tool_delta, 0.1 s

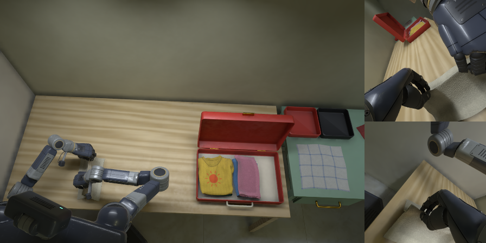R -486 1584 424, 0 100 0, -100 1 9, 0, tips 17 43 122, 23 58 125, 4 56 124, -13 53 122, -28 54 109. L -487 1585 583, -1 100 0, -100 -1 -5, 0, tips 16 -42 122, 21 -58 125, 4 -55 124, -13 -52 122, -28 -54 110. Base. Camera 2450, 2 89 46, 100 -3 0

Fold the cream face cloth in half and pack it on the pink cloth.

R500499476500500500500t502525487i498483493m500494497r500501500l500500500 L500498477t503475488i498518493m500507497r500499500 B500500500
